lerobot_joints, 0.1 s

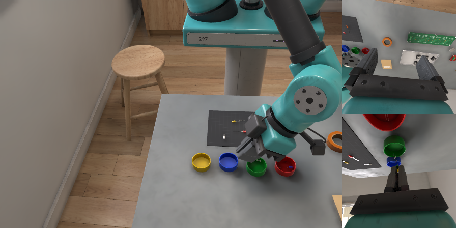R joints -27 65 82 -53 68 140, 707 -6 62, 11 -52 -85, 98 21 0, 4. L joints -9 22 115 -26 50 27, 543 259 215, 0 0 -100, 0 100 0, 94. Camera 1103 -47 584, -67 -19 -71, -19 98 -9
{"right_j1.pos": -26.6, "right_j2.pos": 64.5, "right_j3.pos": 82.1, "right_j4.pos": -53.3, "right_j5.pos": 67.8, "right_j6.pos": 140.2, "right_grip.pos": 5, "left_j1.pos": -9.2, "left_j2.pos": 22.0, "left_j3.pos": 114.6, "left_j4.pos": -26.3, "left_j5.pos": 49.8, "left_j6.pos": 27.4, "left_grip.pos": 100}

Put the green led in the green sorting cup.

{"right_j1.pos": -26.6, "right_j2.pos": 65.2, "right_j3.pos": 82.0, "right_j4.pos": -53.5, "right_j5.pos": 67.4, "right_j6.pos": 140.7, "right_grip.pos": 6, "left_j1.pos": -9.2, "left_j2.pos": 22.0, "left_j3.pos": 114.6, "left_j4.pos": -26.3, "left_j5.pos": 49.8, "left_j6.pos": 27.4, "left_grip.pos": 100}
